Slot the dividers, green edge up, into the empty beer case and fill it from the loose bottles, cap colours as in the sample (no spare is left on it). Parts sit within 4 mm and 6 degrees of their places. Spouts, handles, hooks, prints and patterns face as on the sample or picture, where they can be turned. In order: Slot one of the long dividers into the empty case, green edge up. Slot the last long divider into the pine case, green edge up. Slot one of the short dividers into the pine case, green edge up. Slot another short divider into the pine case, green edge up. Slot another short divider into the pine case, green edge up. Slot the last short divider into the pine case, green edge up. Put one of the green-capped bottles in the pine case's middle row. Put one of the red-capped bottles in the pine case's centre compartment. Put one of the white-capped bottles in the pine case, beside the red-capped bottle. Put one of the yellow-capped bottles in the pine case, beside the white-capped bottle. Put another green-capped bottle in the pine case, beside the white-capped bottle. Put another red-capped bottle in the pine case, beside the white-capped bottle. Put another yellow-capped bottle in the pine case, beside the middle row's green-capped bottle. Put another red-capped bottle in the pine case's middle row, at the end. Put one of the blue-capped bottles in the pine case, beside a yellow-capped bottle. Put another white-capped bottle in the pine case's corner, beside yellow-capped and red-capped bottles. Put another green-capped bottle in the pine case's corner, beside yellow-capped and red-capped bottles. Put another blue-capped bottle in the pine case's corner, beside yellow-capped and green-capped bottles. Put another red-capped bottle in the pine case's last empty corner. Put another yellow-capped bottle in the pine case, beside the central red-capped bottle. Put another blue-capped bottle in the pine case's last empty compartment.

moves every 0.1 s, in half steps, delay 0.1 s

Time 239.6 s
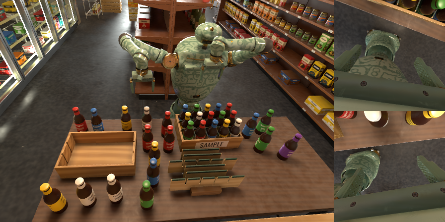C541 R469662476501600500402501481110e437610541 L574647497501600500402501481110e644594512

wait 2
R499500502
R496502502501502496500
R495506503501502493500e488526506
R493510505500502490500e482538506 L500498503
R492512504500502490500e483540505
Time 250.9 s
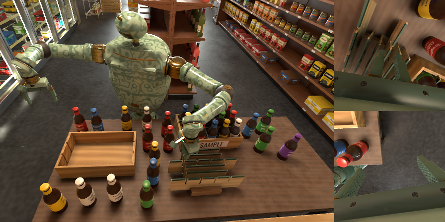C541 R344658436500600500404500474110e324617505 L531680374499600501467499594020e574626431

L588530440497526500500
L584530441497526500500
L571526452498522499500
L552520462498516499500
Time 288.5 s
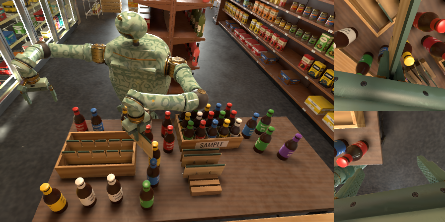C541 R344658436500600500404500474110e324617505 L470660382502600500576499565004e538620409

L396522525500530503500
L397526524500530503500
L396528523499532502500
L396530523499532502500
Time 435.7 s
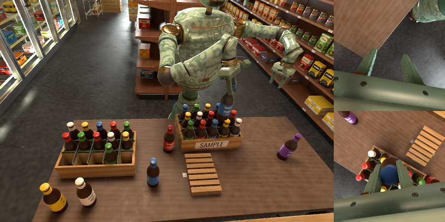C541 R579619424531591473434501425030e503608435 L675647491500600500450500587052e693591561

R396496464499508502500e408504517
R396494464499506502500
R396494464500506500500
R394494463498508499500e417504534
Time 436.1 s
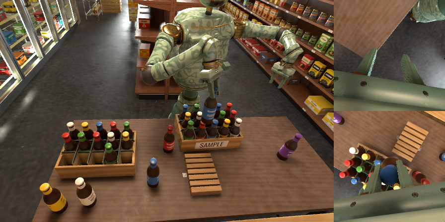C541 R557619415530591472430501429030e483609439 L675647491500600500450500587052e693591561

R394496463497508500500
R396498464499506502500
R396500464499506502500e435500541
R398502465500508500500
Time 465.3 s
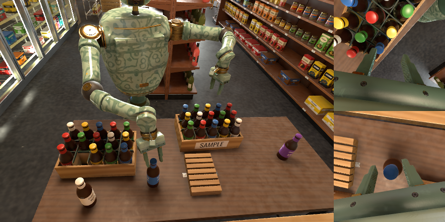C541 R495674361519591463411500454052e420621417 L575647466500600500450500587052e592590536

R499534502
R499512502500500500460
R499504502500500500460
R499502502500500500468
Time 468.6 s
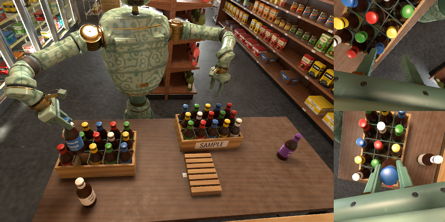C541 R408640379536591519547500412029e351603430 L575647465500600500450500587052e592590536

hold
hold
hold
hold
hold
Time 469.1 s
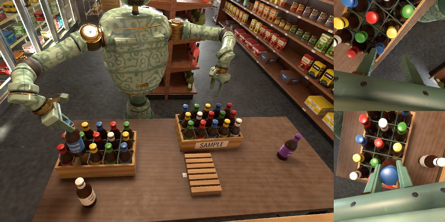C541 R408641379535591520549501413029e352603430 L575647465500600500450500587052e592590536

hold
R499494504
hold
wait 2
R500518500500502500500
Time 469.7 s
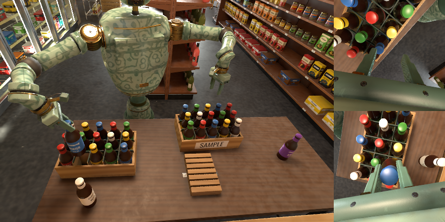C541 R408641379535591520549501413029e352603430 L575647466500600500450500587052e592590536

R500544500500506500500
R500564500500508500500
R499574502499508502500
R499580502500508503500
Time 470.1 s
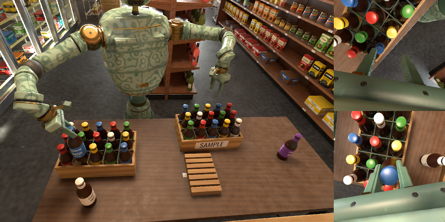C541 R408653379537591518545500411029e351606432 L575647466500600500450500587052e592590536

R499582502502506501500
R500582503500504500500e511542509
R499576502
R500558503
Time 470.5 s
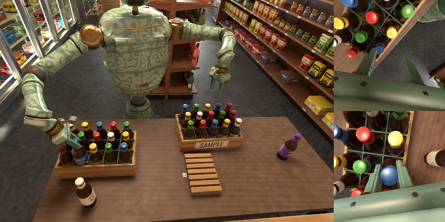C541 R408671379537591516542499409029e352614434 L575647465500600500450500587052e592590536

R499538502
R499520502
R500510503500500500523
hold
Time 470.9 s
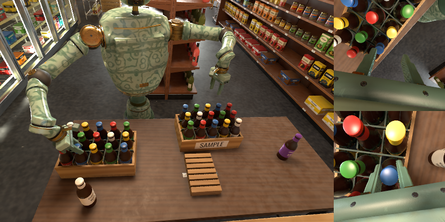C541 R408679379537591517541500409033e354619435 L575647466500600500450500587052e592590536

hold
hold
hold
hold
R499496502
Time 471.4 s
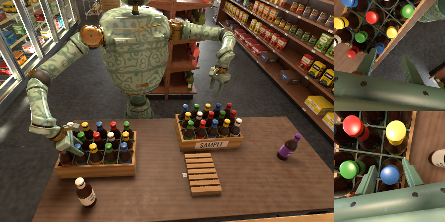C541 R408680380537591517541500409052e354619435 L575647466500600500450500587052e592590536

R500474500
R500446500500500500533
R500418503
R500402510
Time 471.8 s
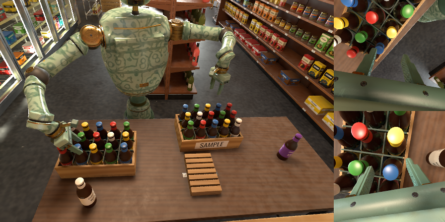C541 R408672380537591517541500409081e353617434 L575647466500600500450500587052e592590536

R499404530
R499418553
R500440558
R499462553
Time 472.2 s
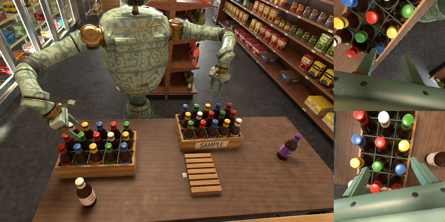C541 R408652387537592516541499409085e346605437 L575647466500600500450500587052e592590536

R501482531
R501494511
hold
hold
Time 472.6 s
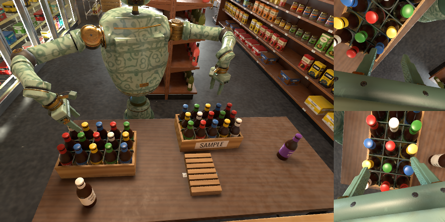C541 R408649393537591516541500409085e342599440 L575647466500600500450500587052e592590536

hold
hold
hold
hold
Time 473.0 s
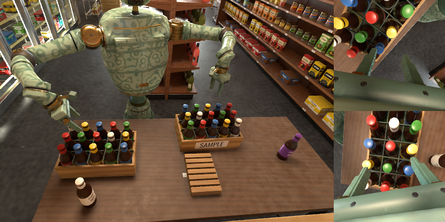C541 R408649393537591517541500409085e342599440 L575647466500600500450500587052e592590536

hold
hold
hold
hold
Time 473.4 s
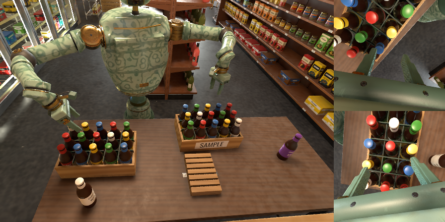C541 R408649393537591517541500409085e342599440 L575647466500600500450500587052e592590536

done
